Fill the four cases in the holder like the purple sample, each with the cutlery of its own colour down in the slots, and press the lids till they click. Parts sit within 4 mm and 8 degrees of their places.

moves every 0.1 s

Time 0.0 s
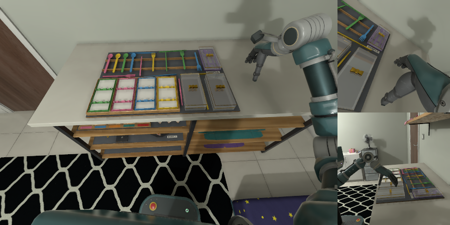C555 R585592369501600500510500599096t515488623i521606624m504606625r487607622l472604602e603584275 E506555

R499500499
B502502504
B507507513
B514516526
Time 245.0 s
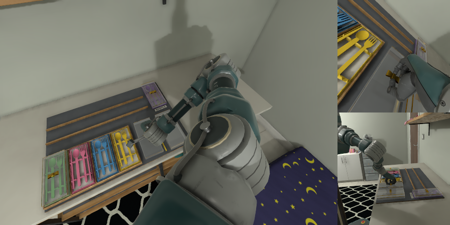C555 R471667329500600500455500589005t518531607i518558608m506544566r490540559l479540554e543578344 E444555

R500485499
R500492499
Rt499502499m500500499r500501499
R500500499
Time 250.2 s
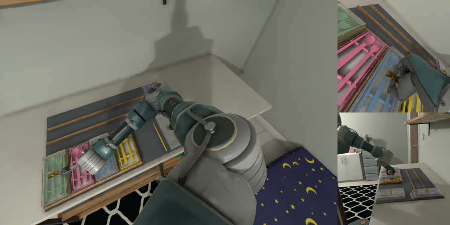C555 R418668305500600501452499588005t518532606i518559607m506544564r490543558l478542552e492598333 E444555

hold
R501502499t500501499i500496499
Ri500499500
Rt500499500i500501500
Ri500502500
Rt500498500i500502500
Rt500497500i500503500
Rt499494501i499508501m500500502r500499501l500499501
Rt499492502i498510501m500499505r500500503l501498503
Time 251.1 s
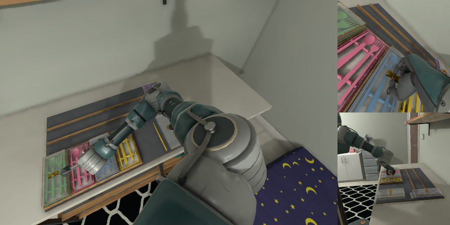C555 R419668305500600501452500588010t518528606i518562607m506544565r490542558l478541552e492598333 E444555

Rt499492501i498510500m500500506r499500504l500499502
Ri499507500m500500506r500500504l501498503
R500501499m500500505r500500503l501498503
R501494498t500499500i500501501r500498504l500499504
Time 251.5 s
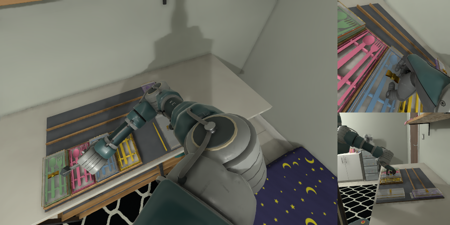C555 R419668305500600500452500588020t517522606i517572607m506544572r490542562l479539556e492598333 E444555

R501486498t500503499i500497500m500499500r500499502l500501502
R500481499t500505499i500495499m500500497r500500498l500501499
R499482499m500500497r500500497l501501497
R499488499t500499500i500500501m500500502r500499502l500500502
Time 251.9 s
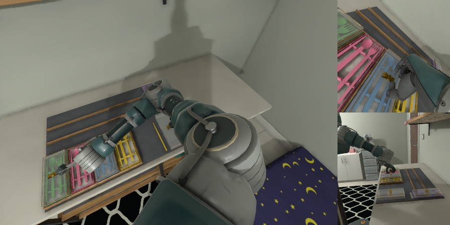C555 R419662305500600501452500588015t517526606i517568607m506543571r490541563l479539557e493596335 E444555

Rt501500500i500499500m500500502r500499502l500500502
Rt500499501i500500501m500500503r500500503l500500503
Rt500501500i500498500m500500501r500500501l500500501
Ri500501500
R500501498i500501500e507510496
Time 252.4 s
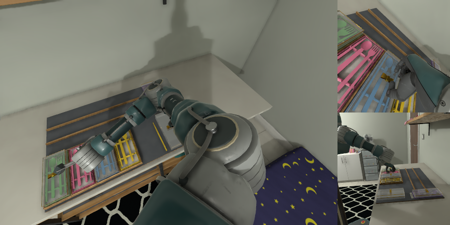C555 R419660305500600501452500588015t517526606i517568607m506543574r490540566l478539560e492595335 E444555

Re515524490
Re520533484
R501501498e520533481
Re519532478
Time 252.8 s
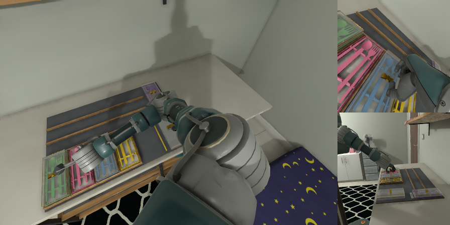C555 R419660305500600500452500588015t517526606i517569607m506543574r490540566l478539560e499607329 E444555

Re517531475
Re516531473
Re514530470
Re513528466
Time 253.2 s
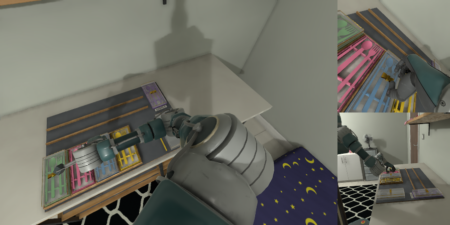C555 R419660305500600500452500588015t517526606i517569607m506543574r490540566l478539560e506620318 E444555

Re511526463
R500501498e509525461
Re507523458
Re505520458
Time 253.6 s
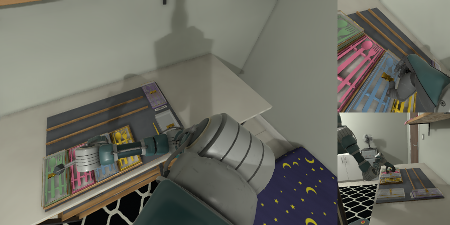C555 R419660305500600501452500588015t517526606i517569607m506543574r490540566l478539560e510630302 E444555

R500501499
R500501499500500500500
R500501500
hold
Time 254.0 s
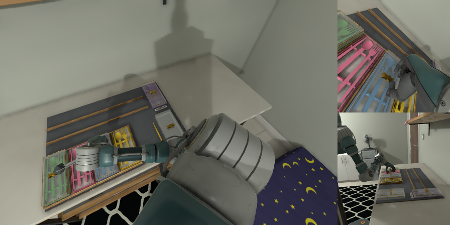C555 R419660306500600500452500588015t517526606i517569607m506543574r490540566l478539560e510633296 E444555

hold
R506497501
R514494505
R526493510
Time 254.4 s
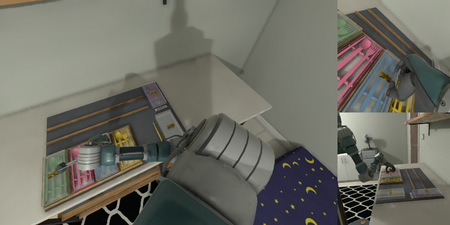C555 R420659306500600501452500588015t517526606i517569607m506543574r490540566l478539560e513633297 E444555

R535494514500501500500
R544496518
R548497520500501500500
R551498521
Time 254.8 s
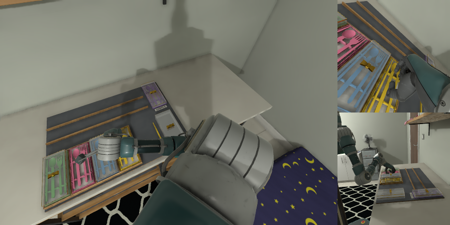C555 R437657314500600500453500588015t517526606i517569607m506543574r490540566l478539560e529631301 E444555

R552498522500501500500
R552499522
R552499522500501500500
R552500522500501500500e557463513
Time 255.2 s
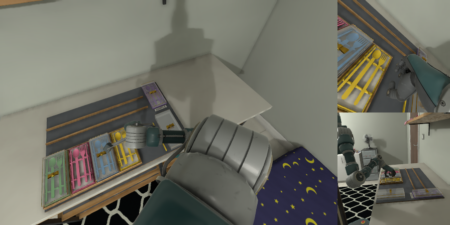C555 R456656322500600500453500589015t517526606i517569607m506543574r490540566l478539560e552622305 E444555

R552500522e557456513
R552501522500501500500e554450510
R552501521e551446506
R551502521501501500500e546445501
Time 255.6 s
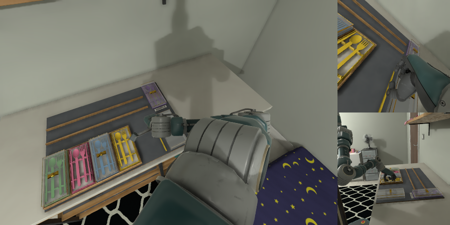C555 R479656332500600500454500589015t517526606i517569607m506543574r490540566l478539560e574603309 E444555

R549503520501501500500
R545504519
R539505516500501499500
R528507512e519486480
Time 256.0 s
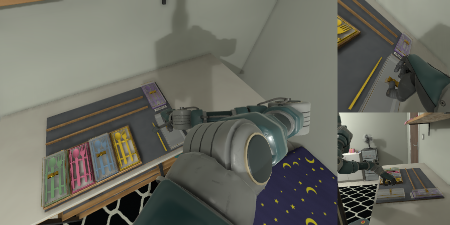C555 R495656339499600500455500589015t517526606i517569607m506543574r490540566l478539560e587586305 E444555

R519508507e511500478
R509506503
hold
R499501500
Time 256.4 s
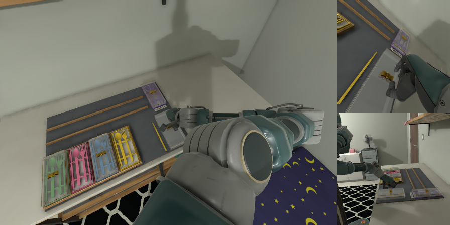C555 R502658342500600500455500589015t517526606i517569607m506543574r490540566l478539560e590587299 E444555

hold
hold
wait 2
R498501499
hold
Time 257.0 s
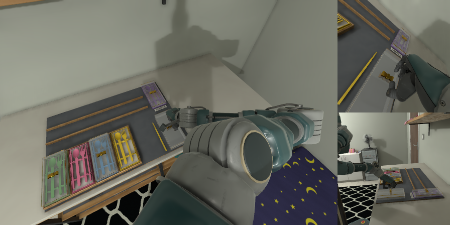C555 R502658342500600500455500589015t517526606i517569607m506543574r490540566l478539560e590587299 E444555

hold
hold
R497505501
R495509502
R496512502
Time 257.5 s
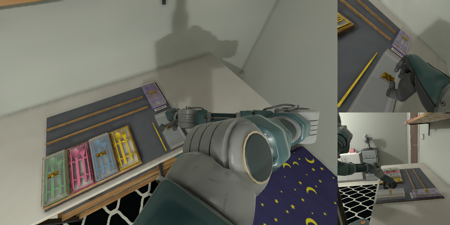C555 R501660343500600500455500589015t517526606i517569607m506543574r490540566l478539560e589588300 E444555

R498513501
R499514499
R499514499
R500511499
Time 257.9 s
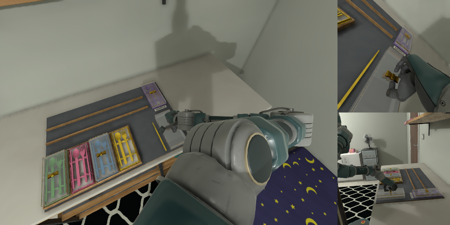C555 R500666343500600500455500589015t517526606i517569607m506543574r490540566l478539560e588591299 E444555

R500507499
hold
R499503499
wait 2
Rt500502500i500498501
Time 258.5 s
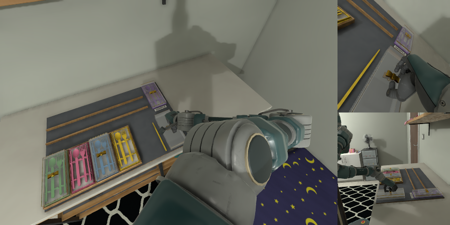C555 R501667343500600500455500589015t517526606i517568607m506543574r490540566l478539560e587593298 E444555

Rt500504501i500496501
hold
R500502498t500503500i500496501
Rt500498500i500495501
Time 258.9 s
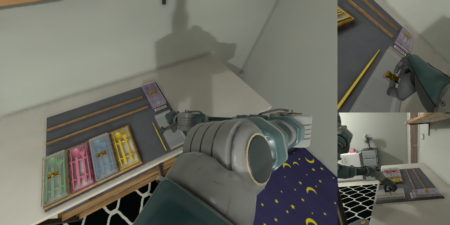C555 R501666343500600500455500589010t517529607i518564608m506543574r490540566l478539560e587592298 E444555

hold
Ri501495500
Ri501495500
Ri500495500
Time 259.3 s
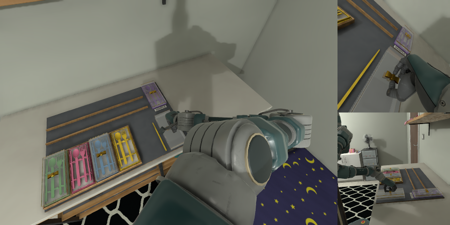C555 R501666343500600500455500589009t517527607i519559608m506543574r490540566l478539560e587592298 E444555

Ri500495500
Ri500495500
Ri500495500
Rt500502500i500500499
Rt500504498i500499498m500500499r500500499l501500499
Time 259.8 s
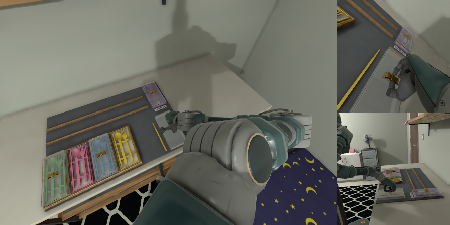C555 R501666343500600500455500589007t517526607i519555608m506543574r490540566l478539560e587592298 E444555

Rt500505498i500498498m500500497r500500497l501500497
R499500499i501496499
R499497500m500500497r500500497l501500497
R499492500m500500497r500500497
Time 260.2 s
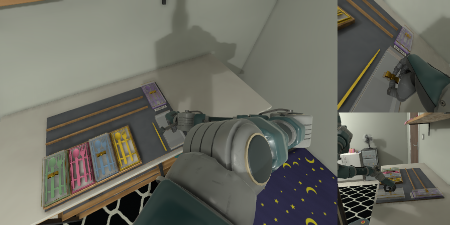C555 R501666343500600500455500589006t517529607i519556608m506543571r490540563l479539557e588592298 E444555

R499488499m500500497r500500497l500500498
R499484499e505486506
R499482500m500500497r500501498l500501498e505485506
R500488500e504488504
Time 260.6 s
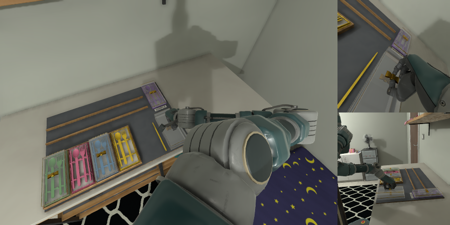C555 R501661343500600500455500589005t517529607i519556608m506543568r490540560l479539555e589588300 E444555

Re502494502
Rm500501498r499501499l500501499
hold
R498500498
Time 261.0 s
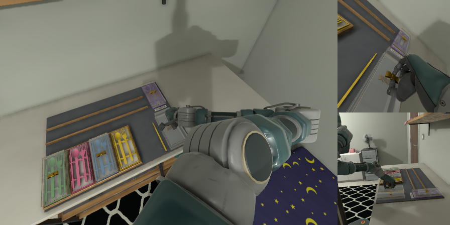C555 R501658343500600500455500589006t517529607i519556608m507544564r490541558l478541553e589587300 E444555

R492497496r500501499
R484494493
R472493488501500500500
R462494483e478522517
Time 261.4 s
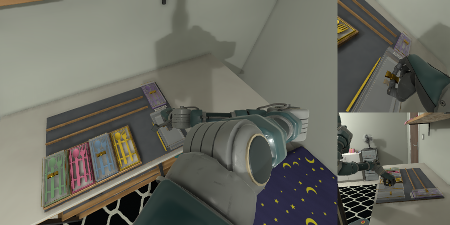C555 R493656340500600501455499589006t517529607i519556608m507544564r490542558l478541553e586591302 E444555

R453494478e468532518
R448495476501500500500e460540514
R445496475e452547507
R445496475e447547502
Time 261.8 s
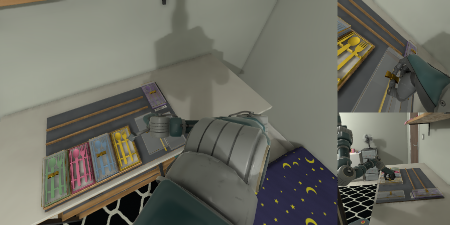C555 R473654330500600502456498590006t517529607i519556608m507544564r490542558l478541553e570608307 E444555

R445497475501500501500e444544497
R446497474e441539494
R446498474e440534492
R446498474501499501500e439527490
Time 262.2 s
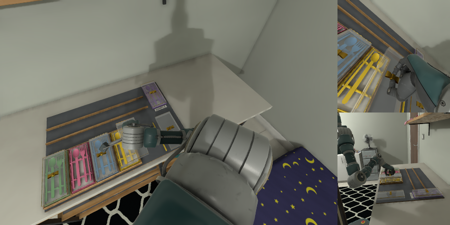C555 R451652321499600503456497590006t517529607i519556608m507544564r490542558l478541553e546624305 E444555

R446499474e439521488
R447499474e440516487
R447500474501500500500e441512486
R447501474e443507485
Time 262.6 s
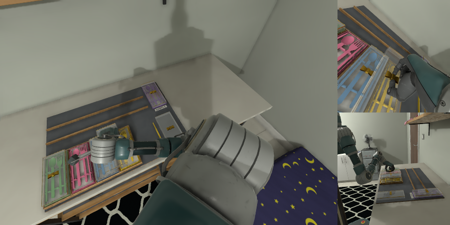C555 R430652311499600505456496590006t517529607i519556608m507544564r490542558l478541553e522632299 E444555

R447503474501500501500e445503484
R448504475501500501500
R448506475501500501500
R450507475501500501500
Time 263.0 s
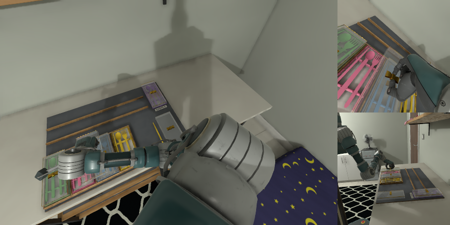C555 R408654301499600506456494590006t517529607i519556608m507544564r490542558l478541553e501632292 E444555

R455510478
R463512481501500501500
R475515487t500501499i500495497
R485515492
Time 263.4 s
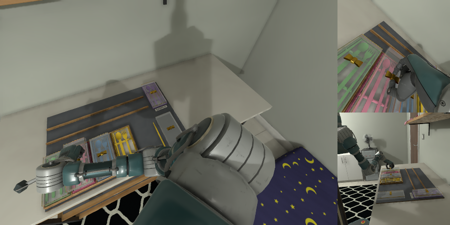C555 R395660295499600507456493590006t517529607i518556608m507544564r490542558l478541553e488630285 E444555

R494510497
hold
hold
hold
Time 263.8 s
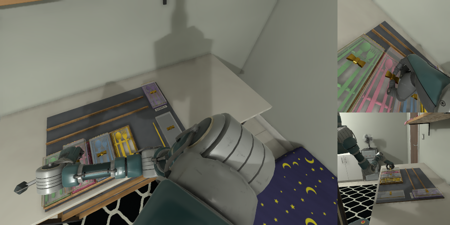C555 R394661295498600507456493590006t517529607i518556608m507544564r490542558l478541553e487630284 E444555

hold
hold
R501501499
hold
hold
R501500499
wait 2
R502504500497499499500
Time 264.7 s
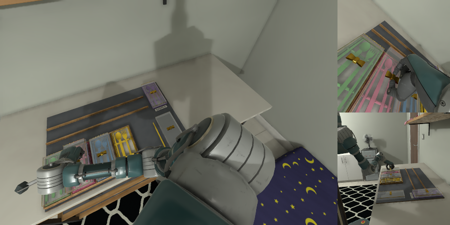C555 R394661295498600506456493590006t517529607i518556608m507544564r490542558l478541553e487630284 E444555

R503508501494498498500e501499506
R503511501495499499500e502499506
R501512500
R501511499
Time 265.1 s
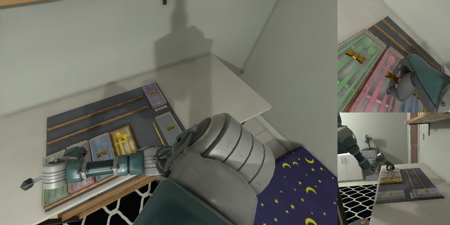C555 R395666295499600501455499589006t517529607i518556608m507544564r490542558l478541553e489630285 E444555

R500508499500500500500
R500505499
R500505499
hold
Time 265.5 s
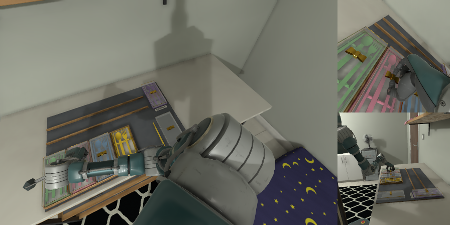C555 R395668295500600500455499589006t517529607i519556608m507544564r490542558l478541553e489630285 E444555

R500503498
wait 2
R501506499
R501509499
R501511499
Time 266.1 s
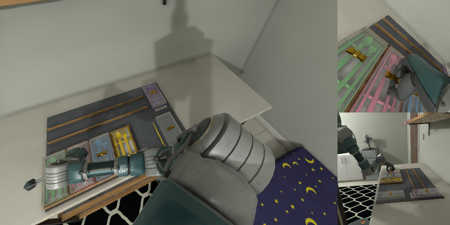C555 R395668295499600501455499589006t518529606i519556607m507544564r490542558l478541553e489631285 E444555

R501513499
R501515499t500503499
R501517499
hold
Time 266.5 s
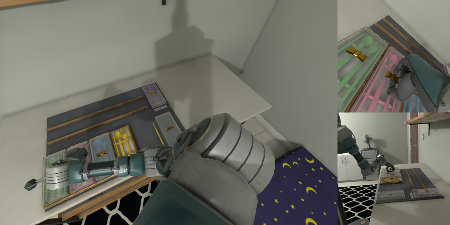C555 R394669295498600501455498589006t517529606i519557607m507544564r490542558l478541553e488631285 E444555

hold
R501512500
R501508500
R501504500
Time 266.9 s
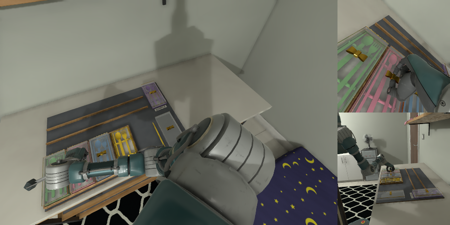C555 R394668295498600501455499589006t517530606i519557607m507544564r490542558l478541553e488631285 E444555

R501501500
hold
R501501499
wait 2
Rt500501499i500497499
Rt500500499i500499500
Rt500499500i500501500
Rt500498500i500502500
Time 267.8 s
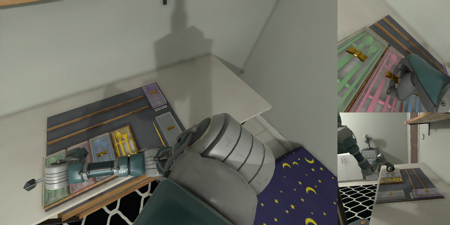C555 R395668295499600501455499589007t518529607i518557608m507544564r490542558l478541553e489631285 E444555

Rt500497500i500503500
Rt499497500i499503500
Rt499494501i498511500m500499504r500499502l500499502
Rt499494500i498512500m500500506r500497503l500499504
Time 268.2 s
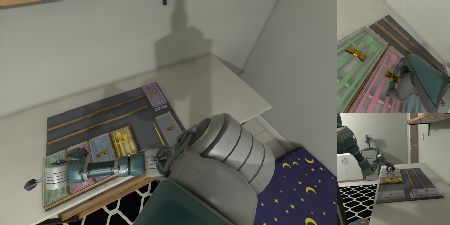C555 R395668295500600500455499589015t517524607i518565607m507544567r490541559l478540554e489631285 E444555

Ri499510500m500500506r500499506
Ri499505500m500500505r500500505l500500503
Rt500503500m500500504r500500505l501499504
Rt500503500i500497500m500500502r500500502l501499502
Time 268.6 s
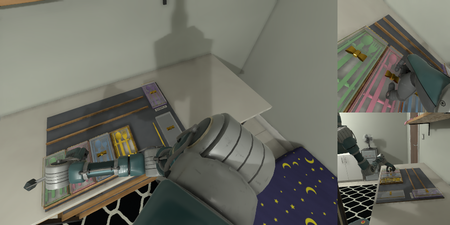C555 R395668295499600500455499589020t517522607i517571607m507544573r490540565l479539559e489631285 E444555

Rt500504499i500495499m500500497r500501498l501500498
Rr500500497
R501497499t500503499i500497499m500500497r500500497
R502489500500499500500i500498500m500500497r500500497l500500498
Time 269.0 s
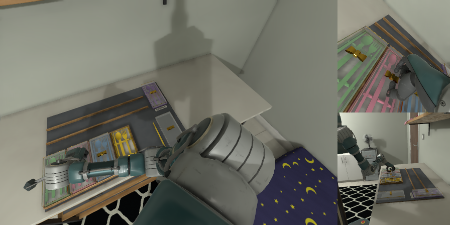C555 R395668295500600500455499589014t517526606i517567606m507544570r490540563l479540556e489631285 E444555

R510483503499496499500t501500501i500501502m500500504r500500504l500499503
R522481508498492499500i500500501r500500504
R536484513497488498500i500502501r500500502l500500502e533503529
R546488517497485498500i500501500r500500501l500500501e544500539
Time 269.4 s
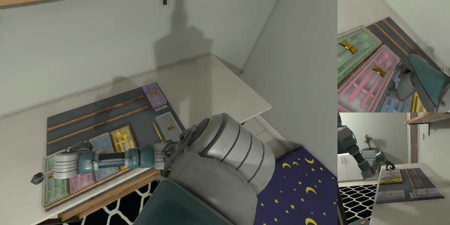C555 R404660298501600498446502584014t517526606i518567608m507544574r490540565l479539559e497632291 E444555

R551492519496483497500e551496541
R553494520496482497500
R553496519496482496500
R552498519497482496500
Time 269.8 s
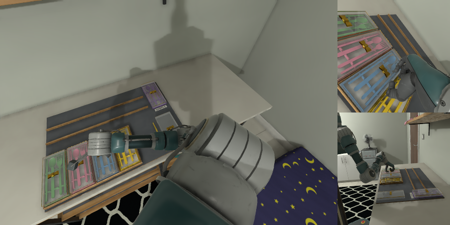C555 R427657307507600494425510566015t517526606i517568608m507544574r490540566l479539559e519629305 E444555

R552500519497482496500
R552500519497482496500
R553501519497482496500
R553502519497482496500
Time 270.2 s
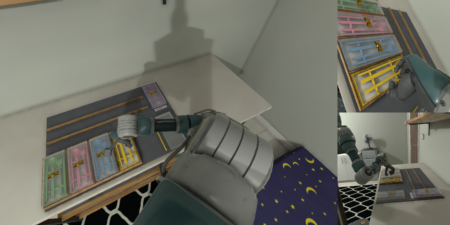C555 R446657314513599493413515547015t517526606i517568608m507544574r490540566l479539559e542618317 E444555

R553503519498483495500e552447529
R552503519498483495500
R552503519499482495500
R552504518499482495500
